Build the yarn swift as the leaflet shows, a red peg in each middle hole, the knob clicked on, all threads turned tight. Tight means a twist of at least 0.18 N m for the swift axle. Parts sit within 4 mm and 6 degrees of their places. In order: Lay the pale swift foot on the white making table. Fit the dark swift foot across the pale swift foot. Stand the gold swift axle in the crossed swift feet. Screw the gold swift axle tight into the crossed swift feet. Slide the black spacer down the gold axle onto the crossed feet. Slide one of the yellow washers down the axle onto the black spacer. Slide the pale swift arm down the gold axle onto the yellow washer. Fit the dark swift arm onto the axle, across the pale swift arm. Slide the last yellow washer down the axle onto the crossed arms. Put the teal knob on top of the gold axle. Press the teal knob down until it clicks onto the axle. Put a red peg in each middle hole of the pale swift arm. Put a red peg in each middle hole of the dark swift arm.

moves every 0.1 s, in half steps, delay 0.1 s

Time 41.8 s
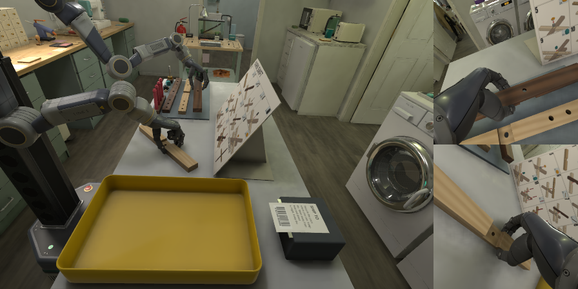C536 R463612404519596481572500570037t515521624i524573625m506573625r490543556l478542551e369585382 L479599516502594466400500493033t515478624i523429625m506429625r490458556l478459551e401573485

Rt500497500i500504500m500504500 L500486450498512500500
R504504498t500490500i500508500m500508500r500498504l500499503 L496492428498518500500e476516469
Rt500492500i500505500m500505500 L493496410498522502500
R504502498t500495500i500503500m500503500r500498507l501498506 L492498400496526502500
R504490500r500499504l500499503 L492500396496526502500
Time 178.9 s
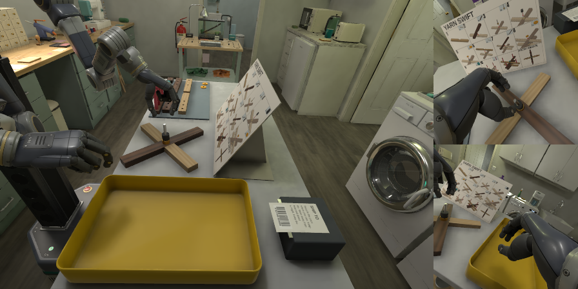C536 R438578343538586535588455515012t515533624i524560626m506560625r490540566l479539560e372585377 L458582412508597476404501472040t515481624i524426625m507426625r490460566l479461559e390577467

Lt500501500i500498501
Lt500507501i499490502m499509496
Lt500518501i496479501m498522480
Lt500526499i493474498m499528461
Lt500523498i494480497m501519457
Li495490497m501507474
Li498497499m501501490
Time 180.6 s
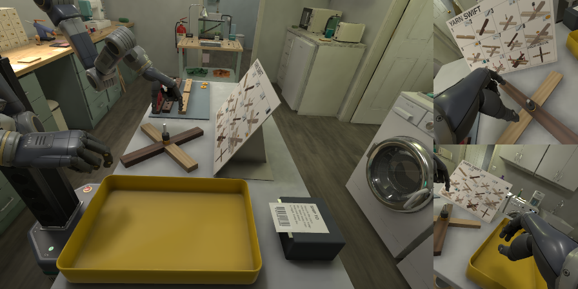C536 R438578343538586535588455515012t515533624i524560626m506560625r490540566l479539560e372585377 L460583426508597477405501470045t515496625i515415621m506456575r490460566l479461559e386580473

L522514602504494502500t500495493i500503492
L522516602502494502500t501489485i501503496
L522516602504494502500t500490484
L520516602504496502500t500494494
L520514602504496502500t499498502i500505498m500500498r500500499l500500499
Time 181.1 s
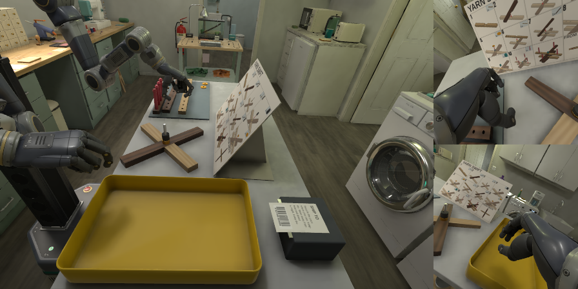C536 R438578343538586535588455515012t515533624i524560626m506560625r490540566l479539560e372585377 L466586453507598481406500465029t516485609i516423608m506456575r490460566l479461559e381583480

L522516602504494502500t500500499i499500500m500500499r500500501l500500501
L522516602504494502500t500497497i500503500r500500499l500500499
L522516602502494502500t501501496i500498501m500500501r500500501l500500501
L522514604502494502500t500501500i500501500r500500499l501500500
L522516604504494502500t501500498i500498500r500500501
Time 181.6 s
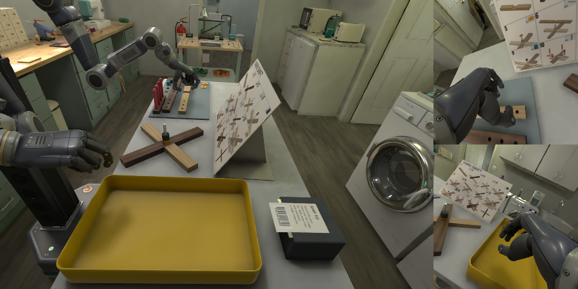C536 R438578343538586535588455515012t515533624i524560626m506560625r490540566l479539560e372585377 L470590481507598484408500460027t516483608i516425607m506456574r490460566l479461559e381582484

L522516602504494502500t500499498
L522514602504494502500
L522514602504494502500e503498526
L522516602
L522516602502494502500
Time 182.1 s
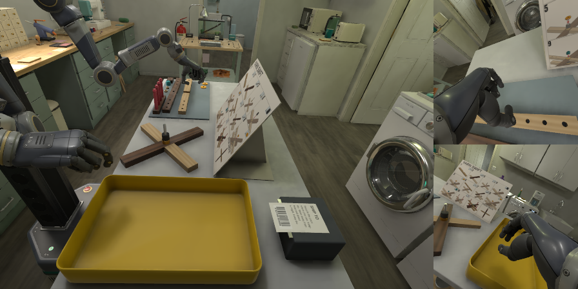C536 R438578343538586535588455515012t515533624i524560626m506560625r490540566l479539560e372585377 L476593509506599487410500456027t516482606i516424607m506456574r490460566l479461560e387580490

L522516602504494502500
L520516602504494502500
L520516602504494502500
L522518604504494500500
L524522602504494500500
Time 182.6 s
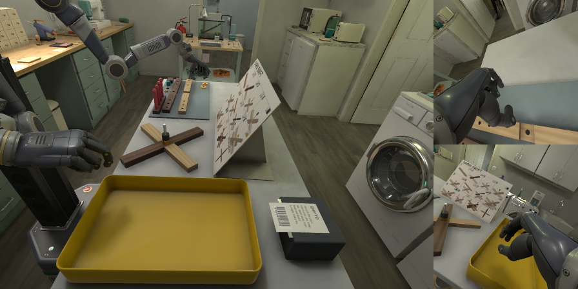C536 R438578343538586535588455515012t515533624i524560626m506560625r490540566l479539560e372585377 L480596537505599490413499451027t516482606i516424607m506456574r490460566l479461560e395574499

L521526592502494502500
L517530579502496502500
L514534551
L509532525502498500500
L507522509
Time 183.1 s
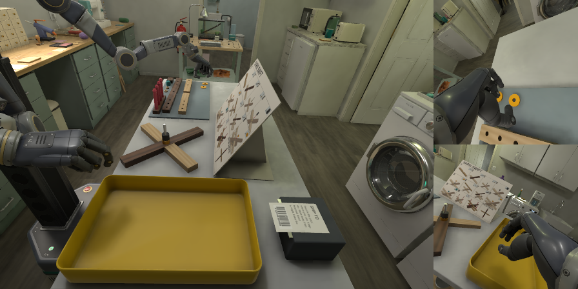C536 R438578343538586535588455515012t515533624i524560626m506560625r490540566l479539560e372585377 L484603557504600492414499449027t516482606i516424607m506456574r490460566l479461560e400568507

hold
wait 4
L506504501
hold
L506506501
hold
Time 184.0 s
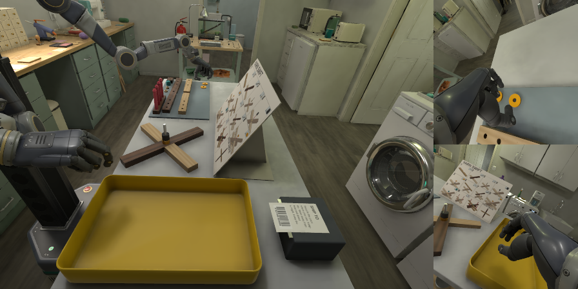C536 R438578343538586535588455515012t515533624i524560626m506560625r490540566l479539560e372585377 L484605558504600492415500448027t516482606i516424607m506456574r490460566l479461560e400568507

L506504501
hold
L504512502
L504526500
L506536499
L506542497
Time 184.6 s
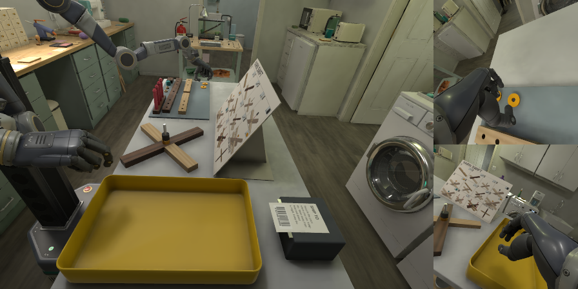C536 R438578343538586535588455515012t515533624i524560626m506560625r490540566l479539560e372585377 L484608557504600492415500448027t516482606i516424607m506456574r490460566l479461560e399568506

L506542499502500498500
L506536499
L506526499t500495500i500505500
L506516501
Lt501496500i501505500
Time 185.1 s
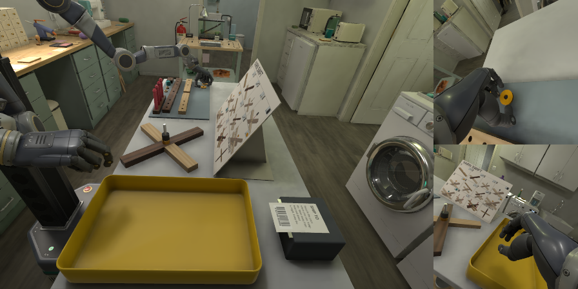C536 R438578343538586535588455515012t515533624i524560626m506560625r490540566l479539560e372585377 L485616557505600493415501448023t516480606i516427607m506456574r490460566l479461560e398570506

Lt501498500i501505500
Li501505500
Li500505500
Li499500500
Lt500498499i500501499m500500498r500500498l500500498
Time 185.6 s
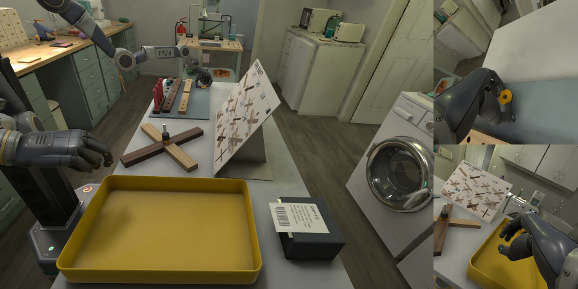C536 R438578343538586535588455515012t515533624i524560626m506560625r490540566l479539560e372585377 L485616557505600493415501448018t517478606i517433608m506456574r490460566l479461560e398569506

Lm500500497r500500497
Lt500497499i501503499m500500497r500500497l500500497
Lm500500497r500500497
Lt500498500m500500497r500500497l500500498
L506504501i500503499r500499498l500499498
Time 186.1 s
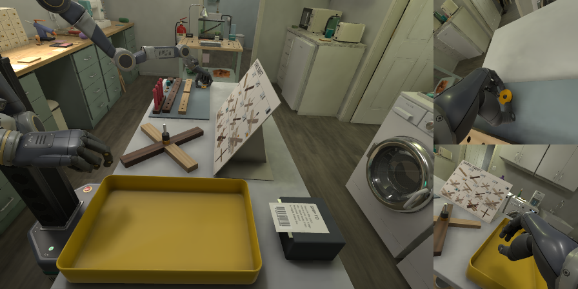C536 R438578343538586535588455515012t515533624i524560626m506560625r490540566l479539560e372585377 L485615557505600493415501448017t517476606i518432608m506456570r490460562l479461556e398569506

L506498501
L506490501
L504488502
L504488502
L504486502
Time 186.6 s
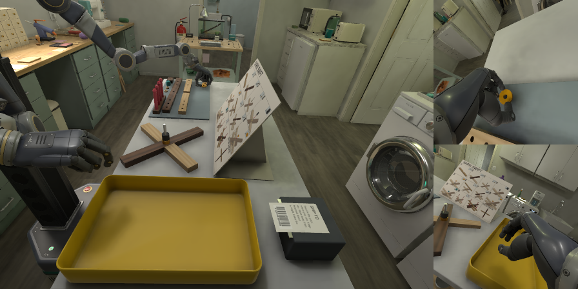C536 R438578343538586535588455515012t515533624i524560626m506560625r490540566l479539560e372585377 L485613557505600493415501448017t517476607i517432608m506456569r490459561l479460555e399569506

L506480501
L506478501
L506482501
L504494502
hold
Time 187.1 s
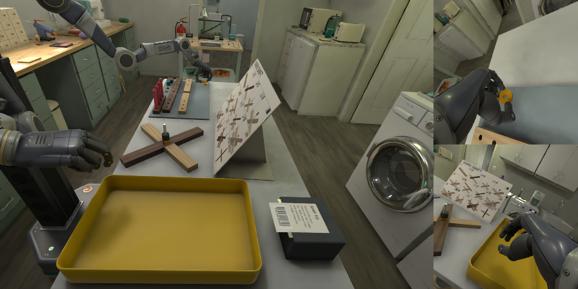C536 R438578343538586535588455515012t515533624i524560626m506560625r490540566l479539560e372585377 L485607557505600493415501448017t517476607i517432608m506456569r490459561l479460555e399569506

hold
L502502486
L500498468498502500500
L495496444498504502500
L491492427500506502500
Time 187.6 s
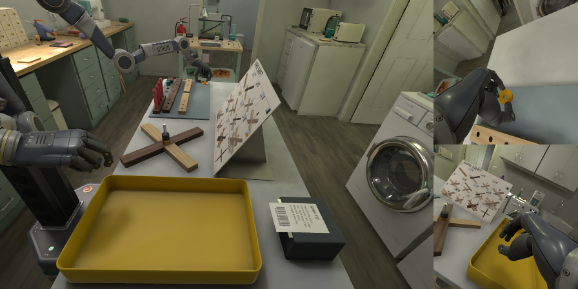C536 R438578343538586535588455515012t515533624i524560626m506560625r490540566l479539560e372585377 L484606550505600493414500449017t517476607i517432608m506456569r490459561l479460555e397572503

L489490409500508502500
L488488401498508500500
L488488399498508500500t499499499i501504499m500500499
L488488399498510502500t499498499r500499499
L488488399498510502500m500500498r500499498l500500499
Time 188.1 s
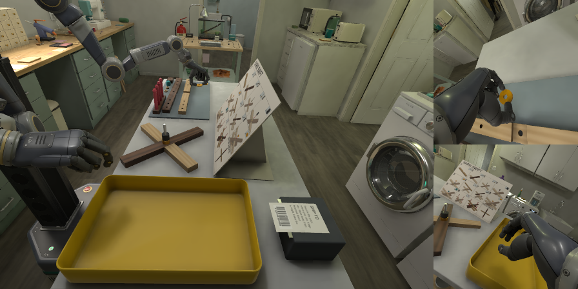C536 R438578343538586535588455515012t515533624i524560626m506560625r490540566l479539560e372585377 L479601523504600492410500456017t517476607i517432608m506456568r490459561l479460555e389579492

L486488399498508502500t499497498i500505498
L486490399498508502500m500499498r500499498l500499498
L488490399498510502500
L488488399498510500500i501505498m500500498
L488488399498508500500
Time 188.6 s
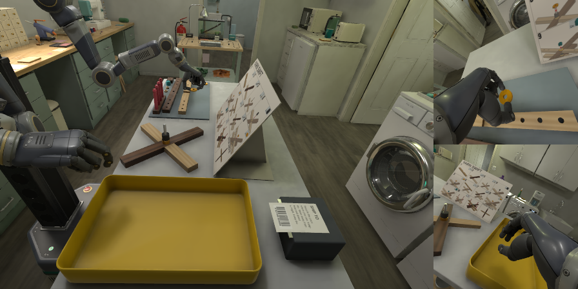C536 R438578343538586535588455515012t515533624i524560626m506560625r490540566l479539560e372585377 L474597495502600491407499464017t516476607i517432608m506455565r490458558l478459553e383582486

L488488399498508502500
L488488399498510502500
L488488399498510500500
L488488399500508500500
L486488399500508502500
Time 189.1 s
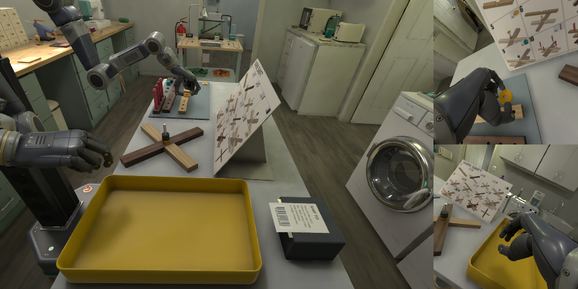C536 R438578343538586535588455515012t515533624i524560626m506560625r490540566l479539560e372585377 L470593467501600491404499471017t516476607i517432608m506456564r490458558l478459553e382582482

L486486399498508502500
L488488399498510502500
L488488399498510500500
L488488399498508500500
L488488397498508502500t500498499
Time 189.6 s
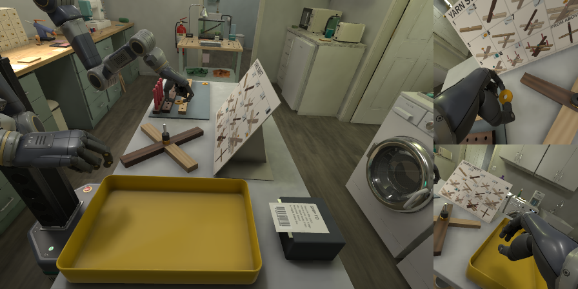C536 R438578343538586535588455515012t515533624i524560626m506560625r490540566l479539560e372585377 L465588439500599490402498479017t516476607i517432608m506456564r490458558l478459553e387580475

L486490399500510502500
L486492399500510500500
L489500407498508500500
L490508419498508500500i501504499m500500501
L494518446
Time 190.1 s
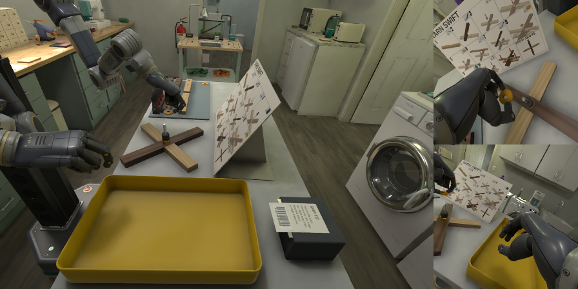C536 R438578343538586535588455515012t515533624i524560626m506560625r490540566l479539560e372585377 L460587413498599489401497487017t517476607i517432608m506456564r490458558l478459552e393576466

L499526472t499499499m500500502r500501501l501501501
L503520490m500500502
Lr500501502l500501502
L502504502t500499499m500500501
hold
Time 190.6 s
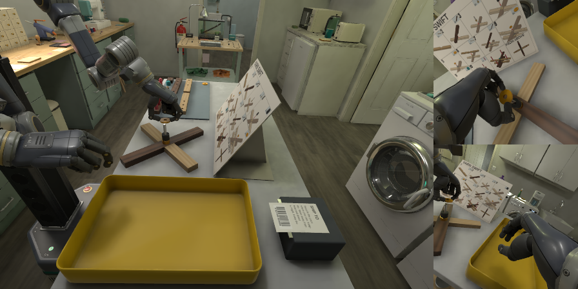C536 R438578343538586535588455515012t515533624i524560626m506560625r490540566l479539560e372585377 L460590409498599489401497488017t516476607i518432608m506456567r490459560l478460554e393576465

hold
hold
L502510502502502500500e493506509
L500516502506502497500
L500520502506502497500
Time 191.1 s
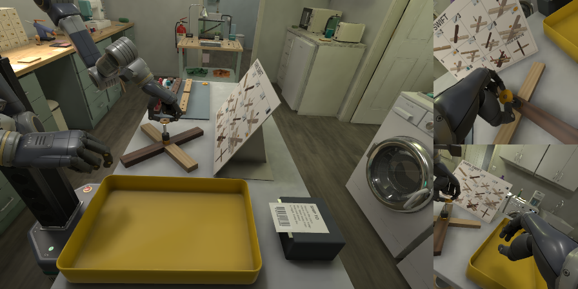C536 R438578343538586535588455515012t515533624i524560626m506560625r490540566l479539560e372585377 L459591410499600491401498488017t517476607i518432608m506456567r490459560l478460555e393576466

L500522502504502498500
L502520502
L502516502
hold
hold
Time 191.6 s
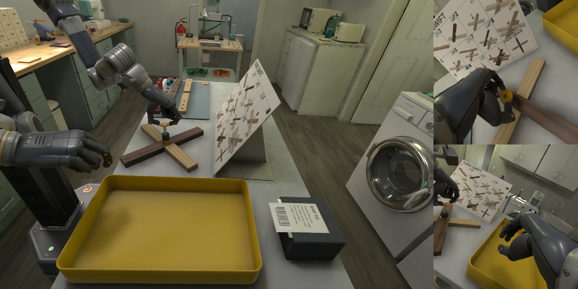C536 R438578343538586535588455515012t515533624i524560626m506560625r490540566l479539560e372585377 L459595410500600493401499489017t517476607i518432608m506456567r490459560l478460555e391577467

L504504500
hold
hold
hold
hold
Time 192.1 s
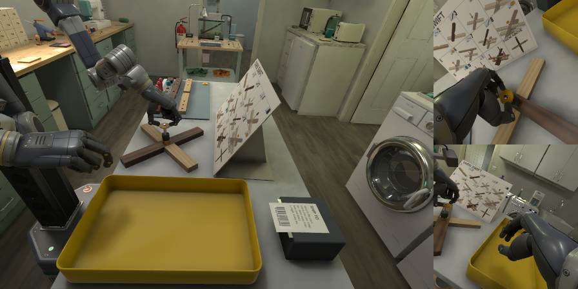C536 R438578343538586535588455515012t515533624i524560626m506560625r490540566l479539560e372585377 L459595410500600493401499489017t517476607i518432608m506456567r490459560l478460555e391577467

hold
hold
L502510500496500500500
L502516502494500499500
L502520502492500499500
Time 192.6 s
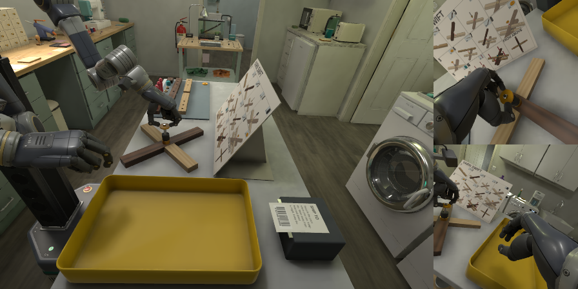C536 R438578343538586535588455515012t515533624i524560626m506560625r490540566l479539560e372585377 L459596410500600490401499489017t517476607i518432608m506456567r490459560l478460555e390578468

L504522502490500499500
L502524502488500499500
L502524502488498497500
L502524502492500499500
L504522502494500499500
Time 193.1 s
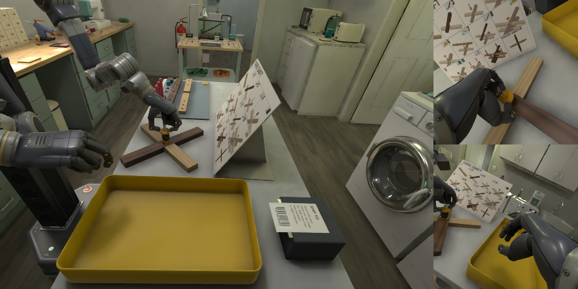C536 R438578343538586535588455515012t515533624i524560626m506560625r490540566l479539560e372585377 L459601410502598481401500489016t517476607i518432608m506456567r490459560l478460555e385580471

L504516502
hold
L502506500t501498499i500503499m500500501
hold
hold
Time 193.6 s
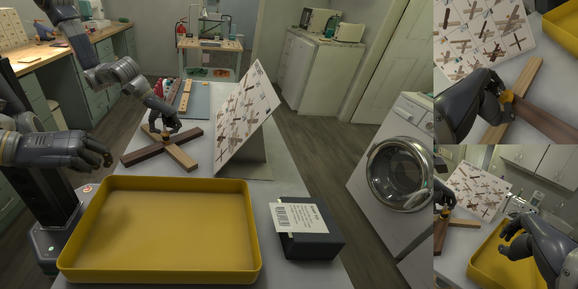C536 R438578343538586535588455515012t515533624i524560626m506560625r490540566l479539560e372585377 L459603410502598479401500488015t517475606i518433608m506456568r490459560l478460555e384581472

hold
hold
L504504500i500502500
L504502500t500501500i500501500
Lt500502500i500499500
Lt500503500i500497500
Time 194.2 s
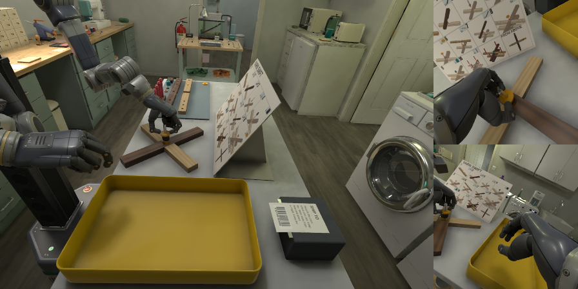C536 R438578343538586535588455515012t515533624i524560626m506560625r490540566l479539560e372585377 L459603410502598479401500489016t518476606i517433608m506456568r490459560l478460555e384581472

Lt499505500i499493500m500500501r500500501l500500501
L504502502t499507501i499491500m500500503r500500502l500500502
L502490502m500500504l500500503
L502478502t499503500m500500504r500500502l500500502
L504464500m500500503r500500502l500500502
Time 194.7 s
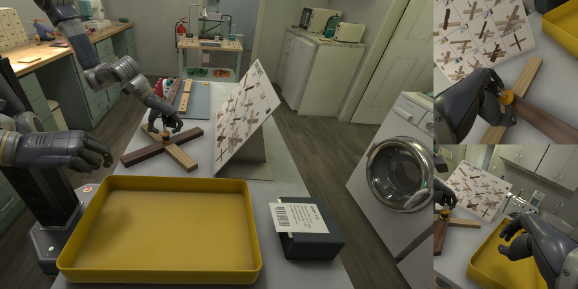C536 R438578343538586535588455515012t515533624i524560626m506560625r490540566l479539560e372585377 L459601410502598479401500489028t517484607i516423608m506456572r490459562l478460557e385580471

L504454500
L504458502r500500502l501500501
L504470502
L502488502
L502498500r500501501l500501501
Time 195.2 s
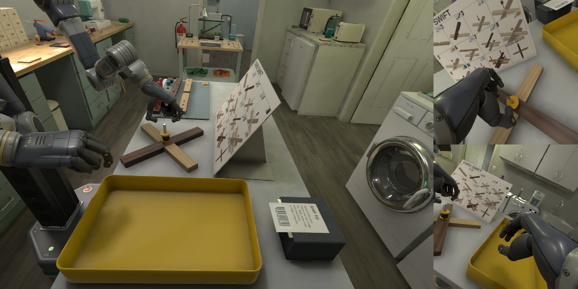C536 R438578343538586535588455515012t515533624i524560626m506560625r490540566l479539560e372585377 L459590410502598479401500489029t516484607i516423608m506456574r490459565l479460559e388579469

hold
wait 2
Lt501501504i500496505m500500505
Lt503509512i501488514m499496523
Lt501518516i504478516m499473543
Lt498524511i506479509m500448543
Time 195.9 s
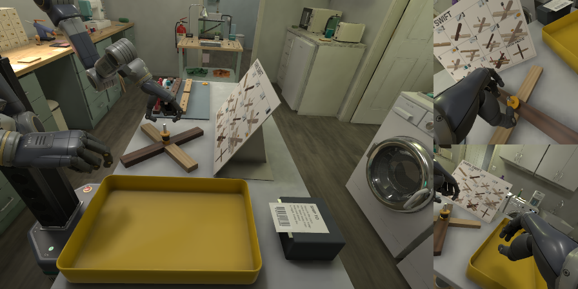C536 R438578343538586535588455515012t515533624i524560626m506560625r490540566l479539560e372585377 L459590410502598479401500489040t518489616i517413619m505455590r490460566l479461560e389579469

Lt499518504i506490502m501445525
Lt499510500i504494500m501466506
Lt499504500m501484500
hold
hold
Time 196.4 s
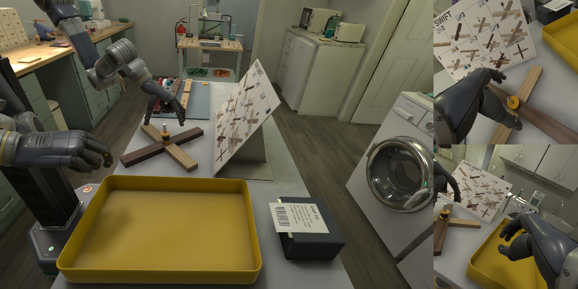C536 R438578343538586535588455515012t515533624i524560626m506560625r490540566l479539560e372585377 L459590410502598479401500489096t516512623i524394624m506395625r490460566l479461560e389579469

L504504518t500493502i500508502m500505500
L504504536t500485502i500517502m500512500
L505504558500502500500i500515501m500511500
L505504578i500510500m500511500
L507504594498502500500t500496500i500510500m500512500
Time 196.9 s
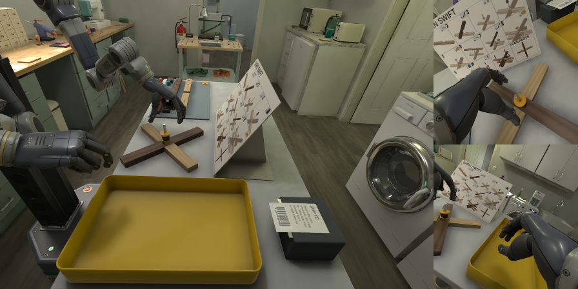C536 R438578343538586535588455515012t515533624i524560626m506560625r490540566l479539560e372585377 L459590419502598479401500489076t515499625i524411626m506405626r490460566l479461560e384581474

L508504602i500511500m500512500
L506506604500502502500t499498498i500510500m500512500
L506506604500504502500t499492499m500505499
L506504604t500490500m500505500
L507504606500502500500t500494500m500501500
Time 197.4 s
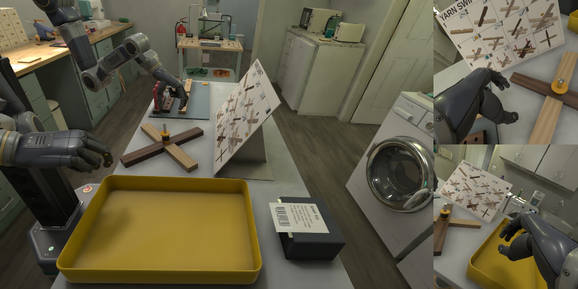C536 R438578343538586535588455515012t515533624i524560626m506560625r490540566l479539560e372585377 L460590446501598478400499492053t515491624i524424626m506421625r490460566l479461560e376584481

L507506606500502500500i500502499m500504500l500500499
L508504604t500498500i500500499m500501500l501500500
L506504604500502500500t500498500i500501500m500501500
L506506604t500493499i500502500m500503499r500500498l500499499
L508506606500502500500t500498500i500499500m500501500r499500500l500499500
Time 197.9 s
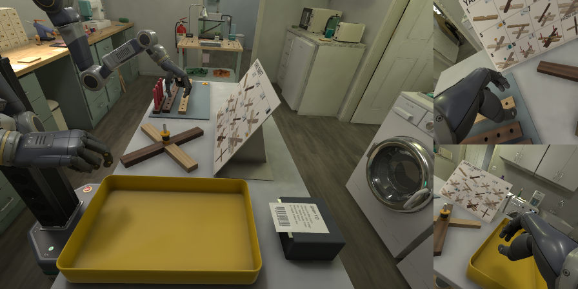C536 R438578343538586535588455515012t515533624i524560626m506560625r490540566l479539560e372585377 L461590475501597478400500493046t515485625i524425625m506424625r490460566l479461559e374584484

L508504606498502500500t500499500m500499500l500500501
L506504604498502500500r500500501
L506504604500502500500
L507504606
L507506606500502500500
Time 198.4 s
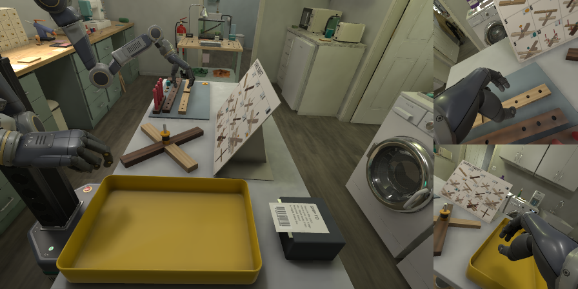C536 R438578343538586535588455515012t515533624i524560626m506560625r490540566l479539560e372585377 L462591503501597477400500495044t515483624i524424625m506424625r490460566l479461560e381582490

L506508604
L508510604500502500500
L507516596
L506522582
L504528554500500500500
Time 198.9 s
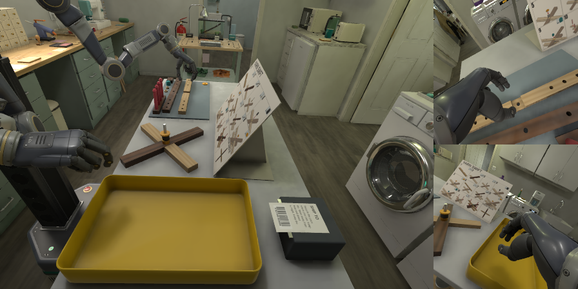C536 R438578343538586535588455515012t515533624i524560626m506560625r490540566l479539560e372585377 L463593530500597476400500497044t515483624i524424625m506423625r490460566l479461560e389577500

L505528528
L505520509500500500500
hold
hold
hold
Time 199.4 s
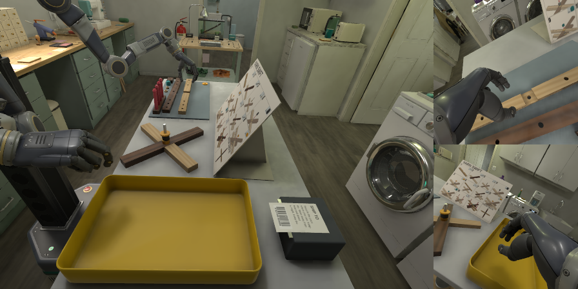C536 R438578343538586535588455515012t515533624i524560626m506560625r490540566l479539560e372585377 L463597536500597476400500498044t515483624i524424625m506423625r490460566l479461560e389576502

L502520496
L501538492
L503550488
L503552488
L503544490
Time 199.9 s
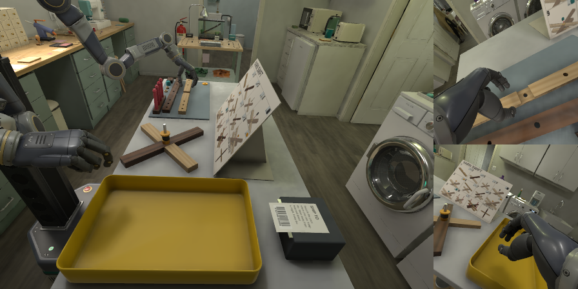C536 R438578343538586535588455515012t515533624i524560626m506560625r490540566l479539560e372585377 L463606533500597476400499497044t515483624i524424625m506423625r490460566l479461560e386579499

L503534494t500495500i500504500m500504500
L504522498m500505500
L504512500t500495500i500504500
Lt500496500i500504500m500505500
Lt500496500i500504500m500505500
